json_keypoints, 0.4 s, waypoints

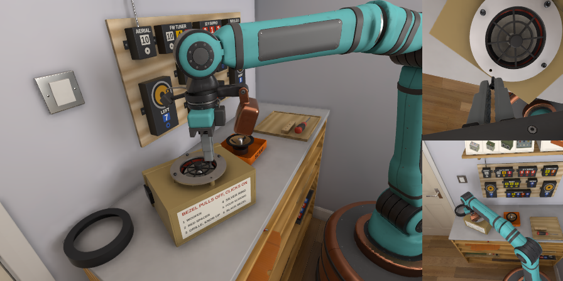R 603 429 1031, 0 0 -100, 32 -95 1, 7. Camera 377 824 1301, 43 -78 -46, -90 -43 -10
{"arm": {"points": [602.6, 429.2, 1151.1, 598.5, 441.7, 1031.1, 607.2, 415.7, 1031.2]}}

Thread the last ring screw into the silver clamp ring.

{"arm": {"points": [603.8, 434.2, 1145.3, 600.4, 443.2, 1025.3, 607.6, 424.1, 1025.4]}}
